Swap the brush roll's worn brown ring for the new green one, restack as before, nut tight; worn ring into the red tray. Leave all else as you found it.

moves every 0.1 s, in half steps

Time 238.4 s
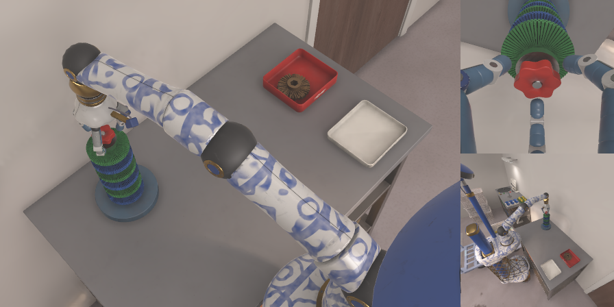C557 R416738417489599507422496437063t500460647i534520647m466520647e490681368

R501500498513388492500
R500500500512388491500
R500500503512388491500
R500500500510396493500
R501498498508434496500
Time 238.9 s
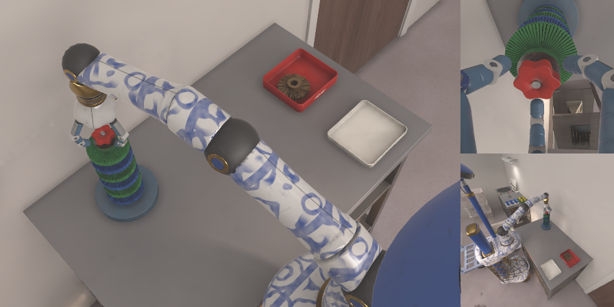C557 R416738417490599507509508401063t500460647i534520647m466520647e491681370

hold
R500498500500496500500
R500500500
hold
Rt500503500i497498500m503498500
Rt500505500i495497500m505497500
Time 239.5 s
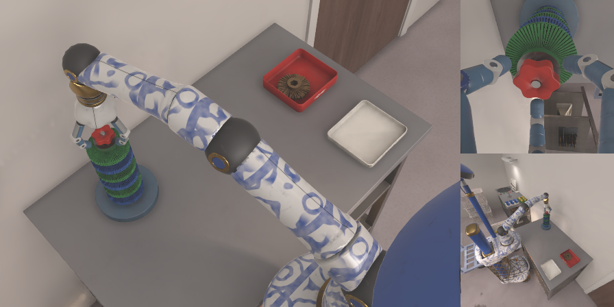C557 R416738417489599507514508401063t500461647i534520647m466519647e491681370

Rt500505500
Rt500506500i495497500m505497500
Rt500505500i495497500m505497500
Rt500506500i495497500m505497500
Rt500501500i498499500m505497500
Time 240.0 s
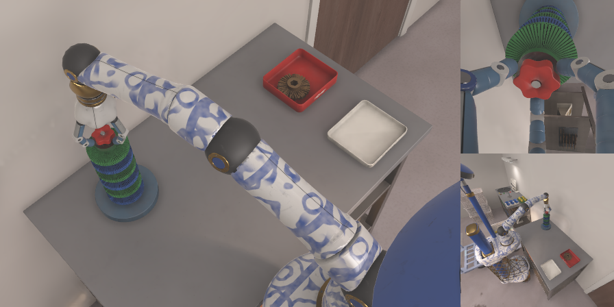C557 R416737417489599507514508401048t500468647i528516647m472516647e491681370

Rt500506498i493496497m507496497
Rt500515494i482489492m517490492
Rt500523490i473484485m527485485
R500498500500508500500t500524490i471483485m528484485
R500498500495546504500i472483485
R500498500491588506500
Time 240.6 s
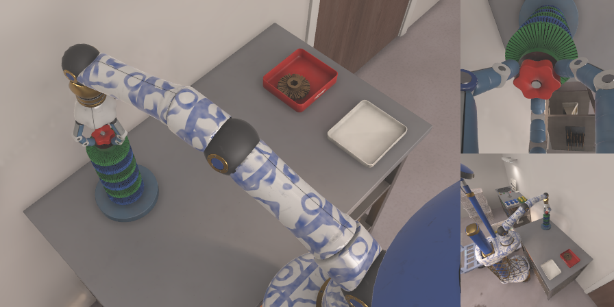C557 R416738417490599507500507400044t500470646i526515646m475516646e491681370

R502498501490608507500m526483485
R503498500488614509500m526482485
R501498498488614509500
R501498498487614511500
R500498500487614511500
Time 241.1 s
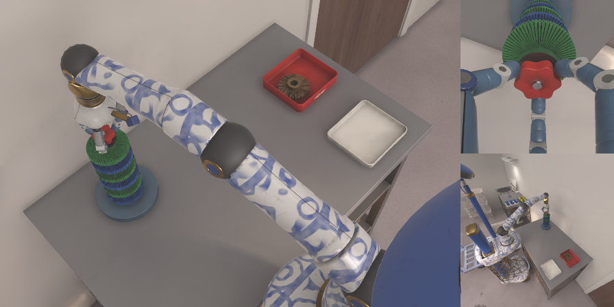C557 R416738418491599507420497440044t500471645i526515646m475516647e489681368

R500498500487614511500t500521492i471484485m527480484
R498498499489612512500
R498498499489612512500
R500498500489614512500t500520492i470485483
R500498500489614512500
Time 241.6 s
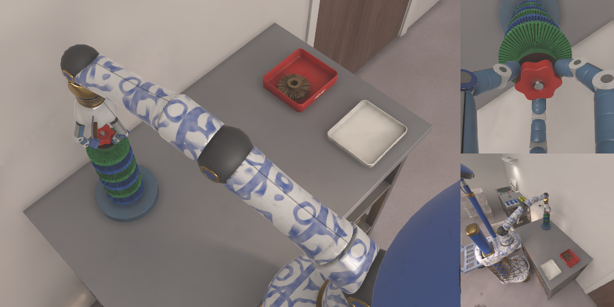C557 R416738417491599507409489539043t500472645i526515647m475517647e488682366

R499498502489612512500
R499498502489612512500t500519493m526478484
R499498502489612512500
R499498502489614512500e497494488
R499498502491614513500
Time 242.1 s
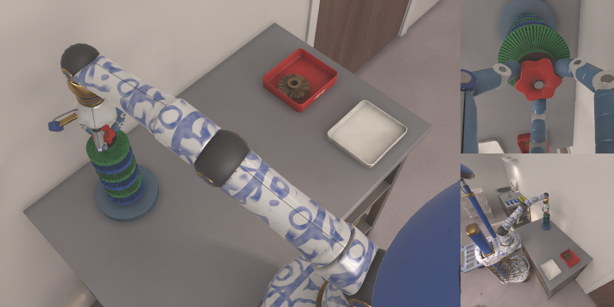C557 R416738417491599506500494600043t500471645i526515647m476516646e486683364

R500498500492612511500i469486482m524479485
R500498500493600510500
R499498502493586510500t500522492m522480487
R497498500494572508500
R497498500495562506500
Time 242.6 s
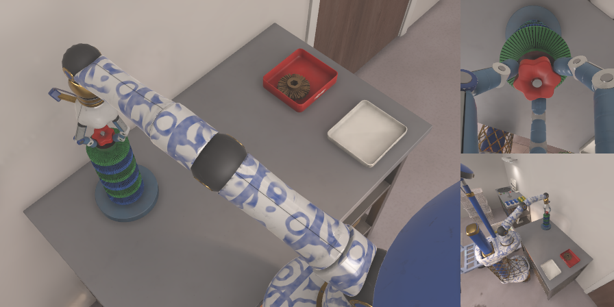C557 R416738417491599506576503565043t500470647i527513647m477516645e485683363

R497498500496550505500t500523491i468489483m520479488
R497498500498538506500
R499498502499528504500
R499498502499520504500i466492482m518475488
hold
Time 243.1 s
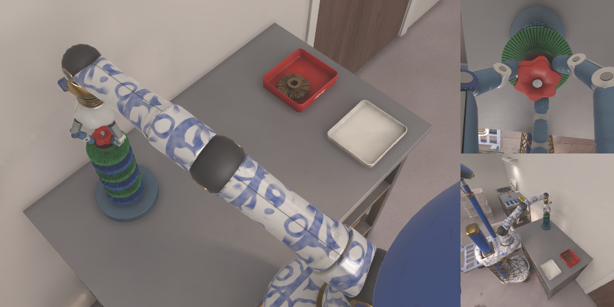C557 R416738417490599506592507538042t500470647i528510647m479518644e485682362

Ri464494482m516473488
R499498502502504501500
Rt501522490i464495482m515471488
Rt501517493i472493487m515479491
Rt500506498i490498497m505493498
Rt500499500i501500500m501501500
Rt500499500i501501500m500501500
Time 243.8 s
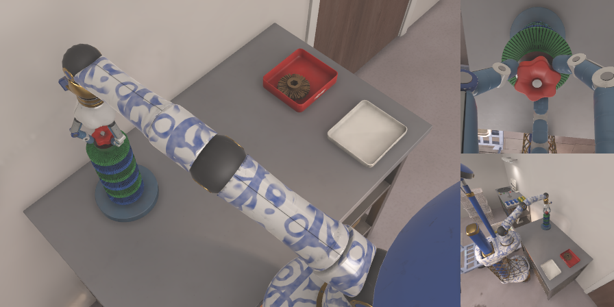C557 R416738417490599507593507537045t500469647i529511647m478519645e485682362

Rt500498500i501501500m499501500
Rt500498500i502501500m499500500
Rt500495500i505504500m495501500
Rt500490500i508508500m487503501
Rt500490500i507509500m483504501
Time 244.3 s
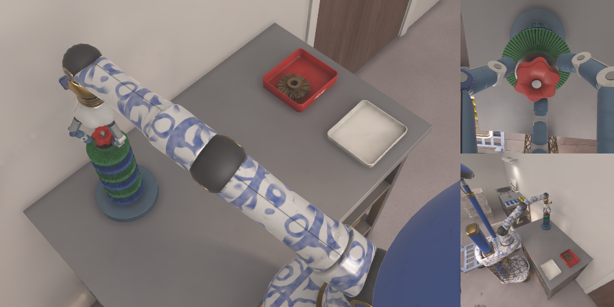C557 R416738418489599507593507536053t500465647i532513647m474520645e485682362

Rm489502501
Rm496500501
hold
Ri500501500
R500494500500496500500
R500488500500492500500
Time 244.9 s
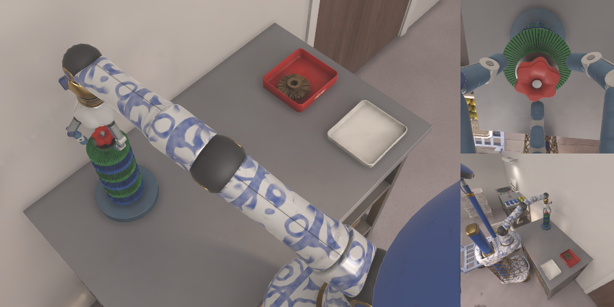C557 R416737417489599507593507537072t500456647i538521647m462522647e485682362

R500478500501486498500
R500472500501482498500
R504474498501484498500
R509476494501486498500
R518480489501484498500
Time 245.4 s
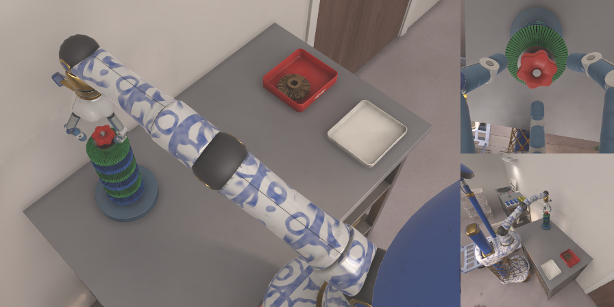C557 R417731417490599507587506549072t500456647i538522647m462522647e486681363

R530482480502480497500
R549482467502468494500
R566480454499456492500
R574480450499452492500
R575478449499452492500
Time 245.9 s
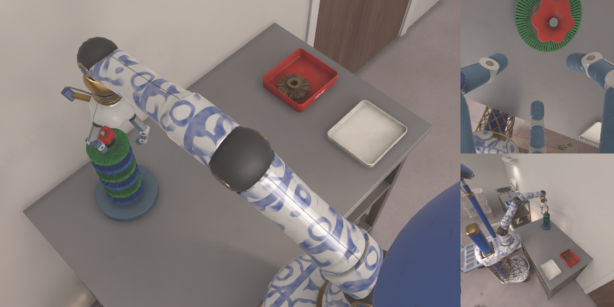C557 R430727408492600505567502574072t500456647i538522647m462522647e496662351

R576478447498450489500
R575480449498450489500
R574480450497450490500
R570480452496452492500
R556484462496462492500
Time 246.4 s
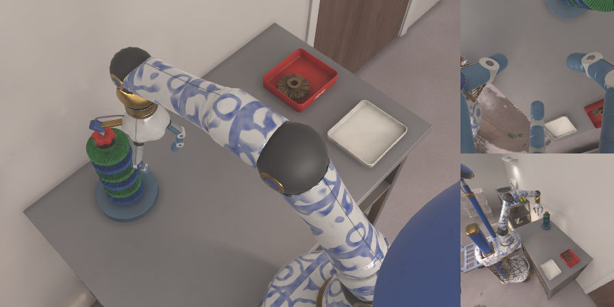C557 R450722394497600502527499596072t500456647i538522647m462522647e513647342

R536490474496476495500
R517494490498488496500
hold
R500498500498500499500
hold
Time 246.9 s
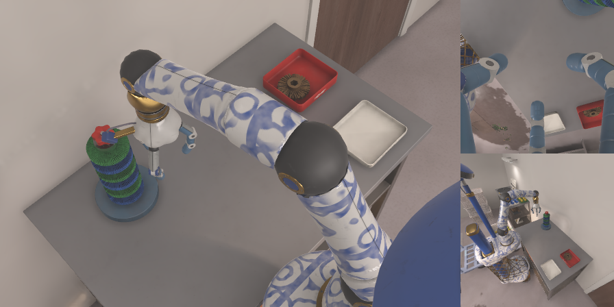C557 R455720391500600500515500599072t500456647i538522647m462522647e517645340

hold
hold
hold
hold
hold
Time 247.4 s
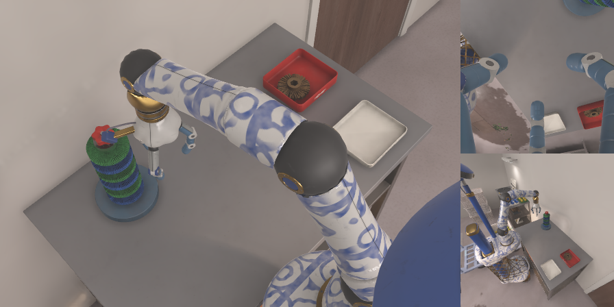C557 R455720391500600500516500599072t500456647i538522647m462522647e517645340

hold
hold
hold
hold
hold
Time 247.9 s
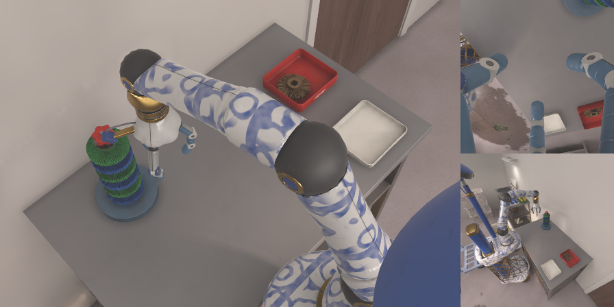C557 R455720391500600500516500599072t500456647i538522647m462522647e517645340

done
